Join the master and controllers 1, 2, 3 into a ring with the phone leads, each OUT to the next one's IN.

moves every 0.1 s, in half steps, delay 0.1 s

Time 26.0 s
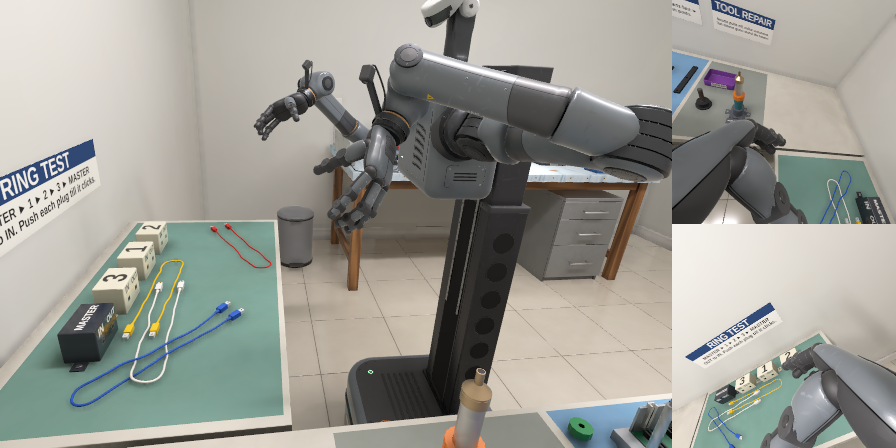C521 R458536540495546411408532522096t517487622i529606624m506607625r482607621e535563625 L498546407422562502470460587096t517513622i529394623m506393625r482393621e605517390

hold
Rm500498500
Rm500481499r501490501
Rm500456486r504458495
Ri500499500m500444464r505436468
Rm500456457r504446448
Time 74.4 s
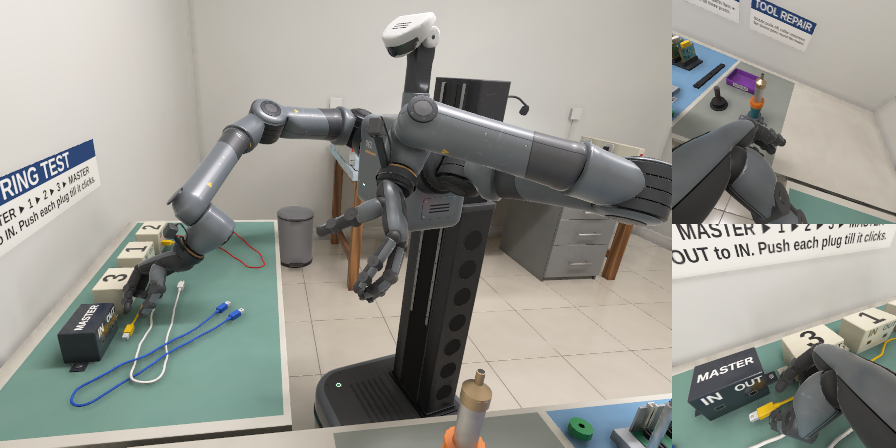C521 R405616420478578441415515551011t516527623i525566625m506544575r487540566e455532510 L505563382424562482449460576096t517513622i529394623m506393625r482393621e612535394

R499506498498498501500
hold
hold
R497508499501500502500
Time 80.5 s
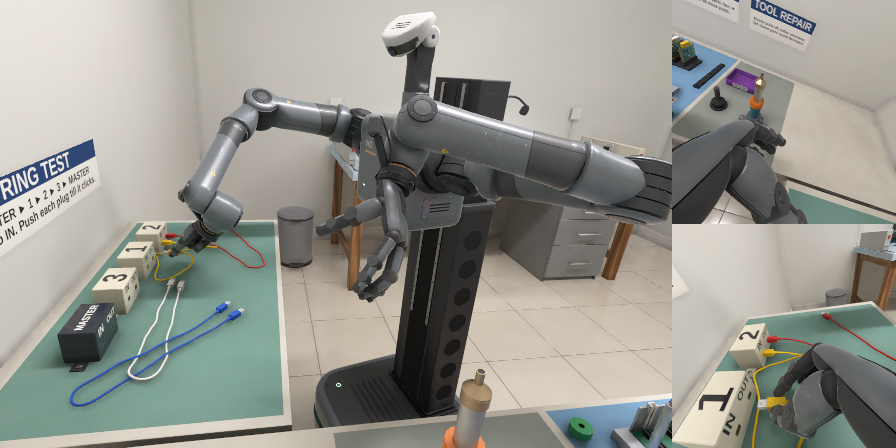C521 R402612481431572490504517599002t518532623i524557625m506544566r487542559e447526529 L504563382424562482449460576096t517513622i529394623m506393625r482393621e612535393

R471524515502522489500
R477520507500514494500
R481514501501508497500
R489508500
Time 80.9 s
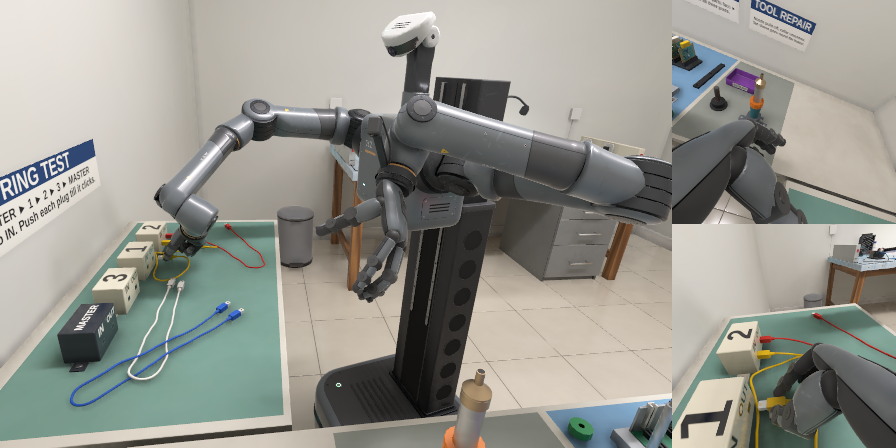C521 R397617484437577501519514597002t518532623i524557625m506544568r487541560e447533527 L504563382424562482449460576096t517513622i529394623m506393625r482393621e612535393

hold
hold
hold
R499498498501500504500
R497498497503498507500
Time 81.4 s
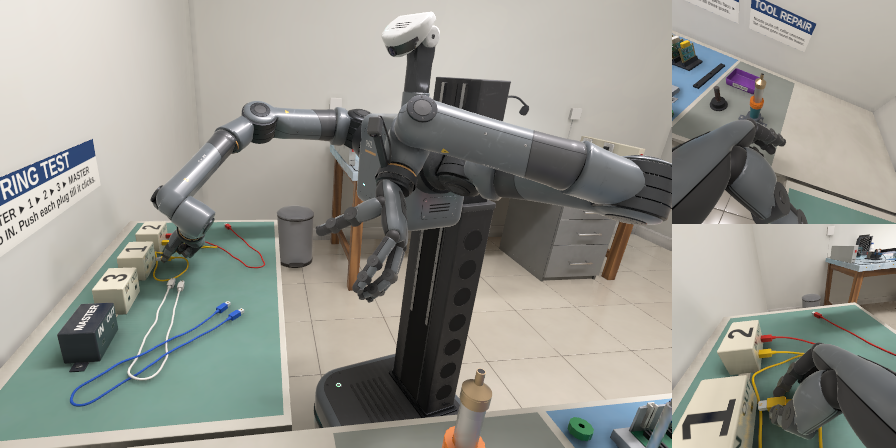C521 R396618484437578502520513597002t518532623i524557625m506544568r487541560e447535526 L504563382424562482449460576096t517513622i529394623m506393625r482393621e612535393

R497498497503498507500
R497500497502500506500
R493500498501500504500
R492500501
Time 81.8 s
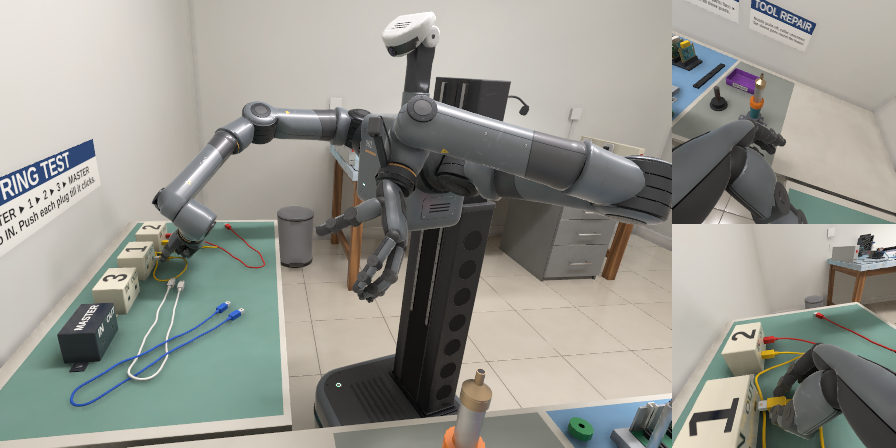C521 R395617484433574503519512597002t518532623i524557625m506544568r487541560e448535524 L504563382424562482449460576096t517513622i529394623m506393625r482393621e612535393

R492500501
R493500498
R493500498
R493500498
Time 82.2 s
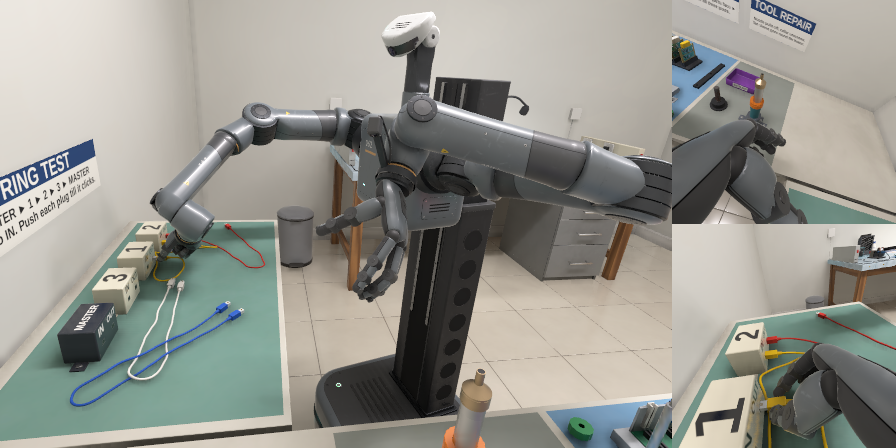C521 R393617484433574503518512598002t518532623i524557625m506544568r487541560e448536524 L504563382424562482449460576096t517513622i529394623m506393625r482393621e612535393

R493500498
R496500500
Rt501505499i499494498
Rt502506499i500493498m500501499r500500499
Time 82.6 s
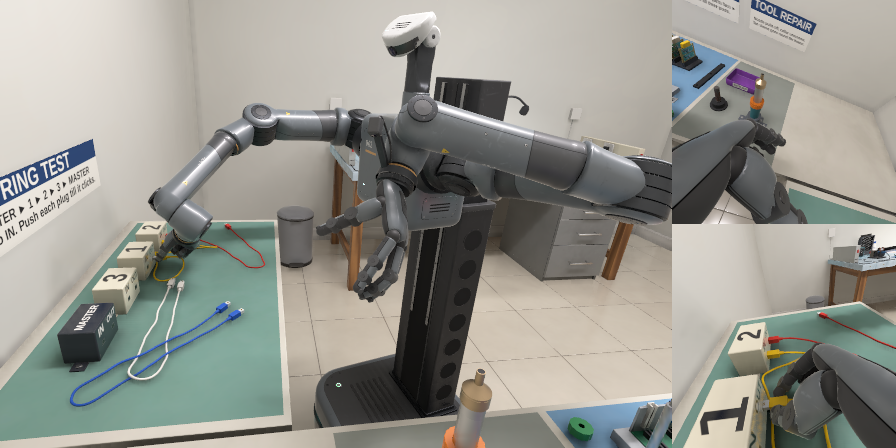C521 R392617483433574503518512598001t517532623i524557625m506544568r487541560e448536523 L504563382424562482449460576096t517513622i529394623m506393625r482393621e612535393

Rt502510498i499489496
R497498497496504501500t503521493i498478490
R496498495492508501500t505533485i497467481m500500499r500501499
R496498495489512500500t505536482i497464477m500500498r500501498
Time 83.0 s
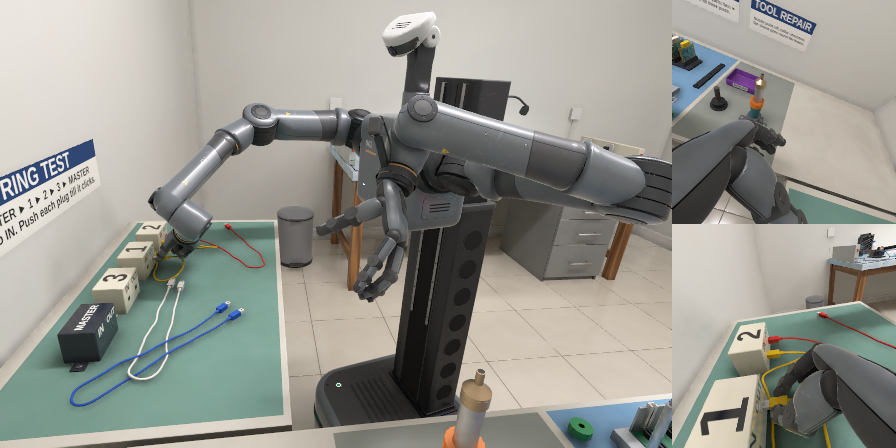C521 R392617483432574503520513597000t516534623i524556625m506545567r487541560e448536524 L504563382424562482449460576096t517513622i529394623m506393625r482393621e612535393

R493500494487514500500i497464477
R491500493485514501500m500500498r500501498
R488500492484514502500i497463477
R483502489485514501500m500500499
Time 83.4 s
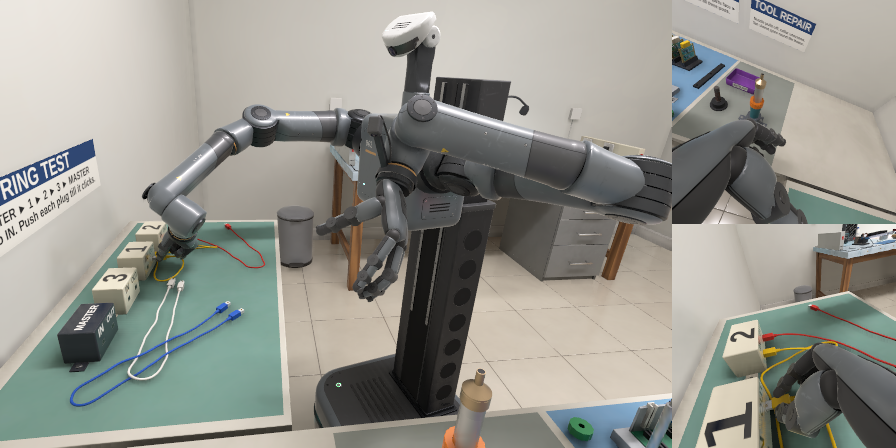C521 R391617483433574504529522593000t512537622i524556625m506545565r487542558e448537524 L504563383424562482449460576096t517513622i529394623m506393625r482393621e612535393

R479504489487512500500
R474504488489508500500
R474504486492506501500
R479506489494502502500t513526488i497461476r500500499
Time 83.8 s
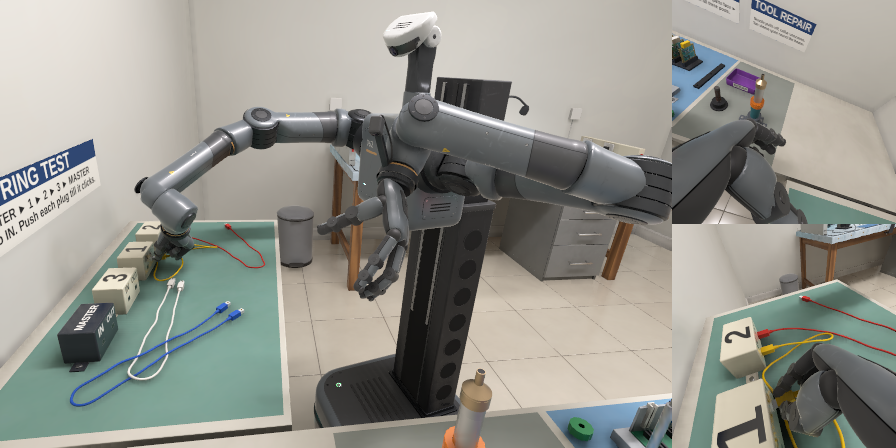C521 R389616482433574504539530587000t508544619i524558626m506545564r486543557e448539524 L505563383424562482449460576096t517513622i529394623m506393625r482393621e612535393

R482506492498498501500
R489506493506488500500t513521489i497459475m500500499
R497506497517478500500
R502506499519474499500
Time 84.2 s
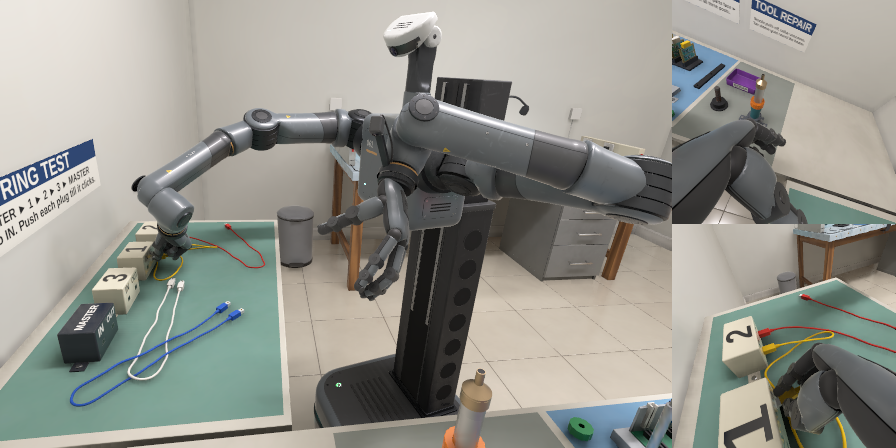C521 R388616482433574504538530587000t507547618i525559626m506545564r486543556e448539523 L505563383424562482449460576096t517513622i529394623m506393625r482393621e612535393

R504504499517478500500
R502504499511486500500t513524488
R501502497
R499502498 L498500501
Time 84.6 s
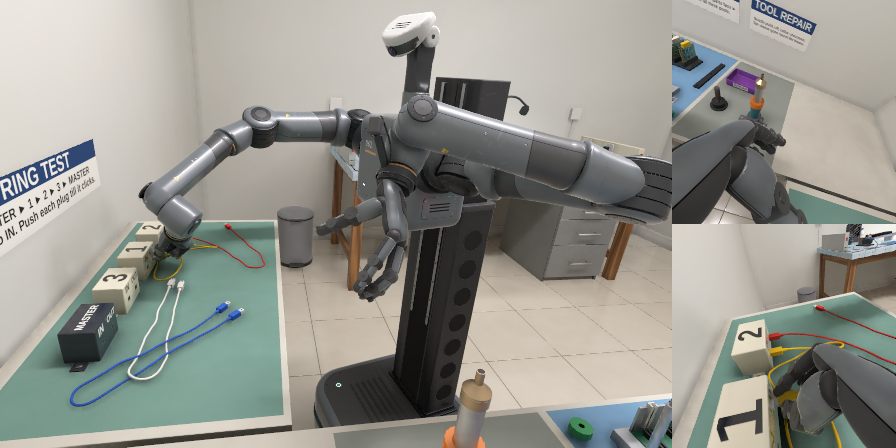C521 R389617482432573503526519595000t508544619i525559626m506545563r486543556e448537523 L505563382424562482449460576096t517513622i529394623m506393625r482393621e612535393

hold
Rt509520491i497469484
R499502498502498499500t503507497i499489496
Rt500499500i500501500
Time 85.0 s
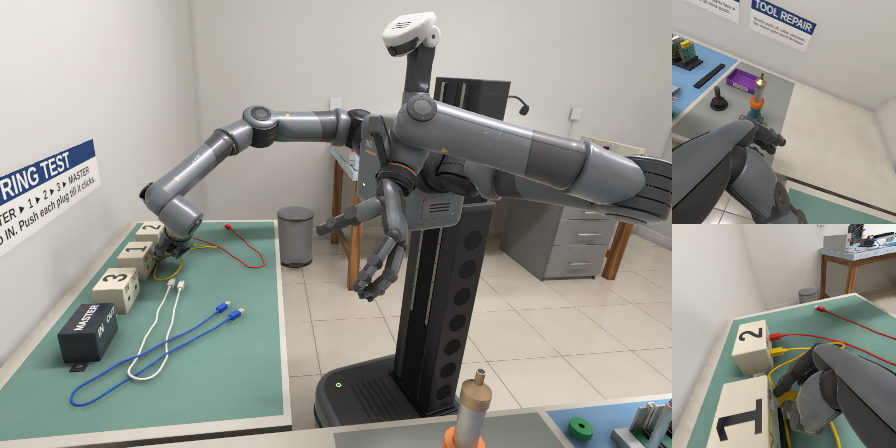C521 R389616482432573503525519595000t508544619i525559626m506545563r486543556e448537523 L504563383424562482449460576096t517513622i529394623m506393625r482393621e612535393

Ri500501500
Rt500498500i500501499
Rt500498500i500501499
Rt502493501i501505499m500500502r500499502 L500500500
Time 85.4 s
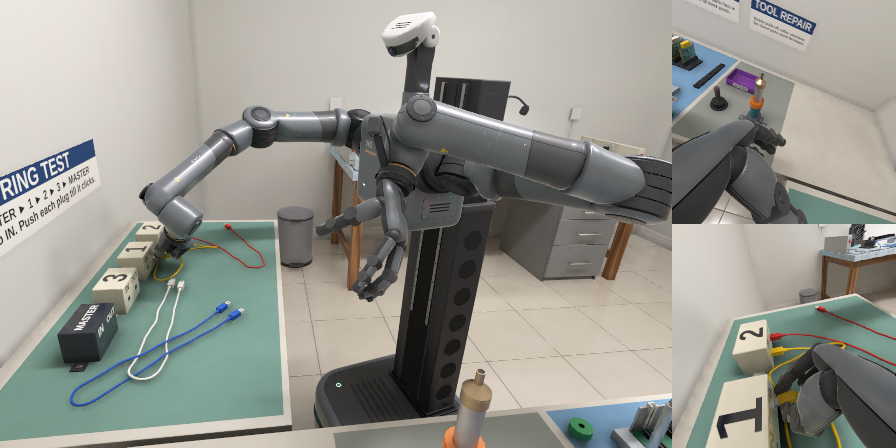C521 R389617482432574503525518595000t507542619i525562626m506545563r486543556e448537523 L504563382424562482449460576096t517513622i529394623m506393625r482393621e612535393

Rt506489503i501504499m500500506r500499505
Rt508489504i500502500m500498507r500499505
Rt507494503i500499500m500499508r500499505
Rt505496502i500498500m500500506r500499505
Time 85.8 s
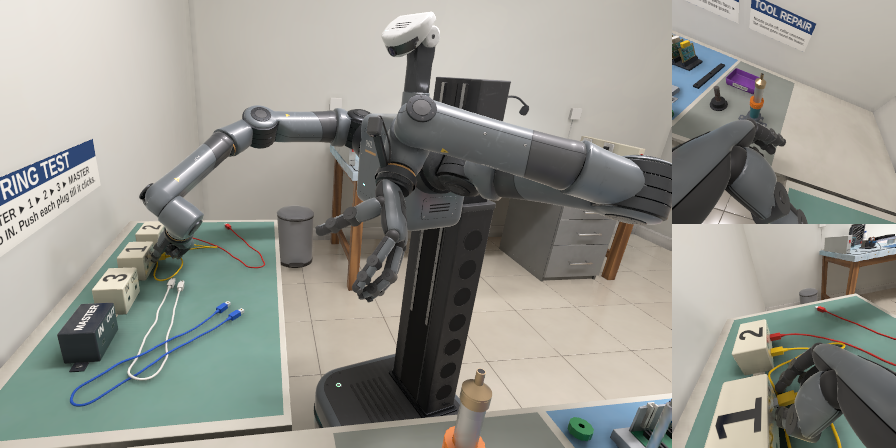C521 R389617482432574503524518595005t512533622i525566625m506543569r487542561e448537523 L504563382424562482449460576096t517513622i529394623m506393625r482393621e612535393

R497498499t505496502m500501504r500499505
R499498498500500500500t506495502 L500500500
R509500501501496497500m500500501
R521504505502490495500t506494502i500499500m500500501
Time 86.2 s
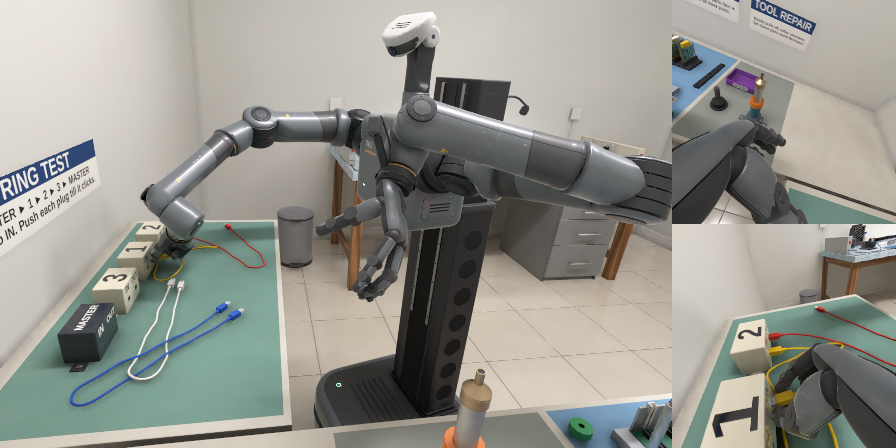C521 R390617482433574503524517596005t516532623i525564625m506544574r487541566e448537523 L504563382424562482449460576096t517513622i529394623m506393625r482393621e612535393

R530508506502488493500t504495502 L500500500
R530508506502490493500t499500500
R518504504502494495500t497502499
hold
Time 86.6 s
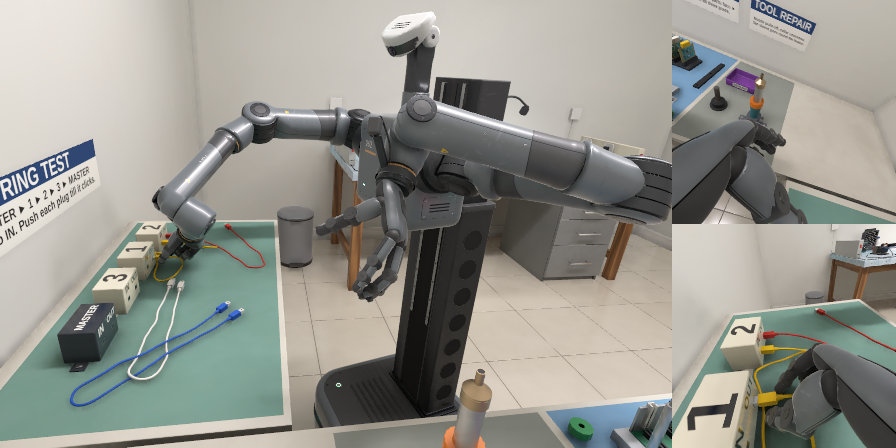C521 R396619483436577499517515597009t519527625i525563625m506544575r487541566e447535526 L504563382424562482449460576096t517513622i529394623m506393625r482393621e612535393

hold
hold
R500496500t500503500i500496500
R498494501t500505500i500494500
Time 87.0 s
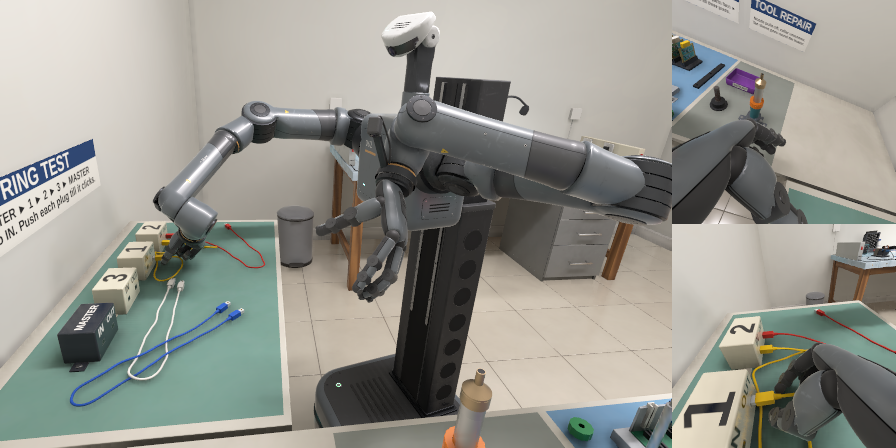C521 R396619483437578499517514598007t517529624i525563625m506544575r487541566e447535526 L504563382424562482449460576096t517513622i529394623m506393625r482393621e612535393

Ri500494500
Rt500504500i500497500
R497500499t500504500i500500499
R495500498t500504500i500500499
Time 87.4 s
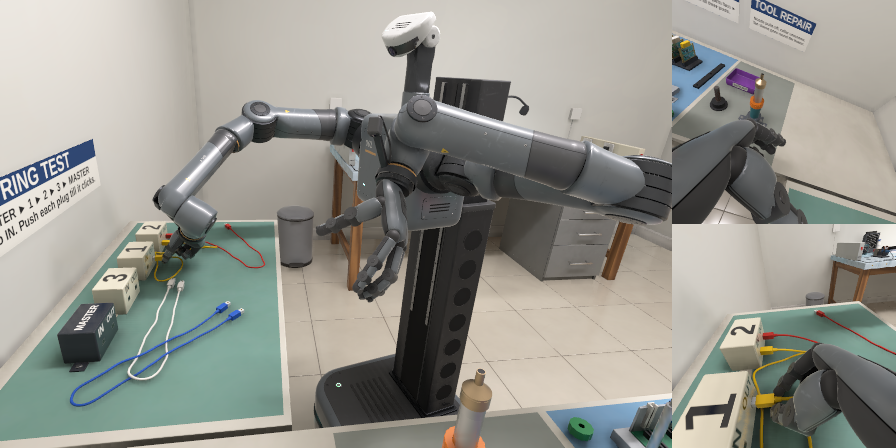C521 R396618483437578499517515597000t517535624i524558626m506544575r487541566e447534527 L504563382424562482449460576096t517513622i529394623m506393625r482393621e612535393

R492500496498502501500t500504500
R488502496496506501500t500506498i499490497
R483502494494506500500t503519492i498475489m500500497r500500498
R481502494494506500500t505531484i497463480r500500497
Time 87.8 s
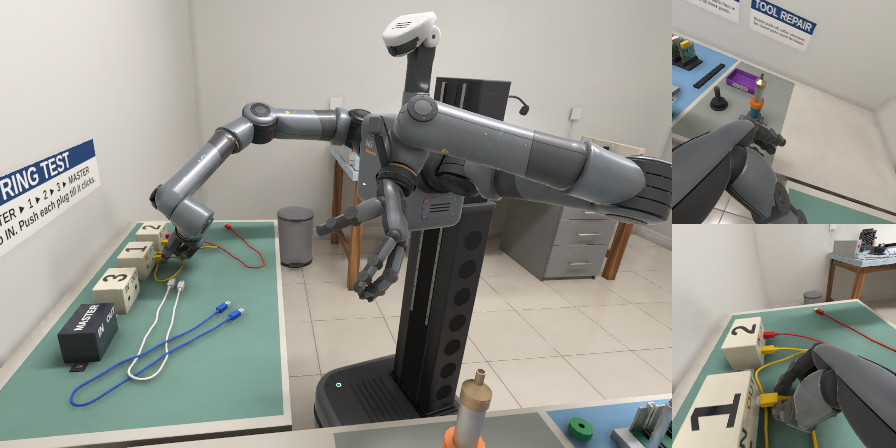C521 R394618483437577500520516597000t516537624i525560625m506544575r487541566e447535526 L505563382424562482449460576096t517513622i529394623m506393625r482393621e612535393

R483502494496504500500t507534481i497462477m500500497
R485502495496502501500t509533482m500500497r500500497
R489500493498502501500t512530484m500500497r500500497
R491500493m500500497
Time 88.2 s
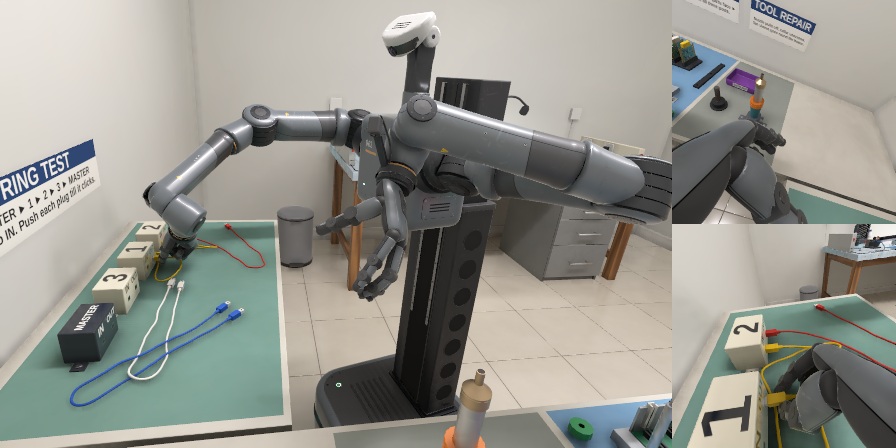C521 R392618483437577500523519595000t510542621i525559625m506544571r487541563e447537525 L504563383424562482449460576096t517513622i529394623m506393625r482393621e612535393

Rt514528485m500500497r500500497
R497500493498498501500
Rt515528485m500500497r500501497
hold
